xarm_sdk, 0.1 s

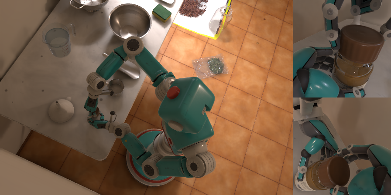R 334 -226 97, -1 0 -100, 58 81 -1, 26, tips 0 14 80, 22 50 82, 5 51 83, -6 28 37, -14 28 34. L 336 -224 44, 5 -88 -48, -100 -5 0, 34, tips 11 -7 82, 23 -50 82, 4 -53 82, -7 -52 79, -18 -50 72. Camera 392 133 1235, -25 -28 -93, -92 36 14
right.set_servo_cartesian([334.2, -226.3, 97.0, -179.6, -0.3, 144.3])
right.set_gripper_position(353)
right.move_thumb(0.3, 14.0, 80.3)
right.move_index(22.1, 49.6, 82.4)
right.move_middle(5.2, 50.9, 82.7)
right.move_ring(-6.4, 28.0, 37.0)
right.move_little(-14.4, 27.9, 33.7)
left.set_servo_cartesian([335.9, -224.4, 44.3, -180.0, -61.6, -87.0])
left.set_gripper_position(460)
left.move_thumb(11.5, -7.1, 82.1)
left.move_index(23.3, -49.9, 82.4)
left.move_middle(3.9, -52.8, 81.6)
left.move_ring(-7.1, -51.6, 79.3)
left.move_little(-18.1, -49.8, 72.4)

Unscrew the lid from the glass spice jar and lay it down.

right.set_servo_cartesian([334.1, -226.0, 96.1, -179.6, -0.4, 170.8])
right.set_gripper_position(188)
right.move_thumb(18.3, 53.0, 56.3)
right.move_index(13.1, 26.5, 74.2)
right.move_middle(3.0, 24.7, 69.4)
right.move_ring(-6.4, 28.1, 36.8)
right.move_little(-14.3, 28.0, 33.8)
left.set_servo_cartesian([337.0, -222.6, 42.4, -179.7, -61.7, -87.1])
left.set_gripper_position(262)
left.move_thumb(15.5, -54.1, 54.1)
left.move_index(12.9, -25.2, 72.3)
left.move_middle(3.9, -40.8, 78.6)
left.move_ring(-6.7, -46.4, 79.2)
left.move_little(-18.0, -49.7, 72.4)
